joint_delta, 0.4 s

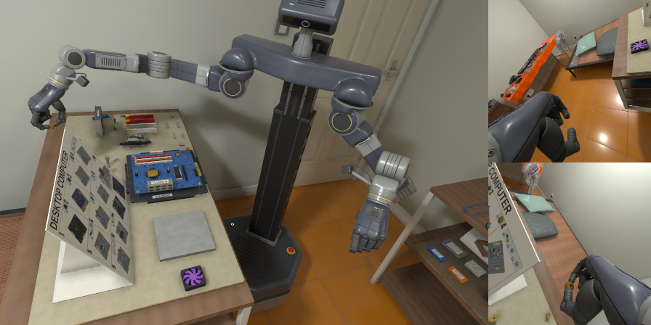R joints 74 91 -76 47 91 -65 -15, 533 -632 237, 0 0 -100, 97 -23 0, 4, tips 18 33 106, 18 59 108, 7 44 63, -10 42 56, -22 41 51. L joints 82 55 -62 116 55 -91 13, 433 349 182, 0 0 -100, -100 1 0, 10, tips 18 -29 107, 17 -64 108, 6 -44 74, -10 -40 66, -22 -39 59. Torso joints 542. Base. Camera 1072 225 797, -77 -27 -58, -42 90 14

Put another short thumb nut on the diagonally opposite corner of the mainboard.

R507565558518567393430496t500504497i501493497m500500500r500500500l501499501 L502495496500496503498501t500500500i500500500m500500500r500500500l500500500 T503 B500500500
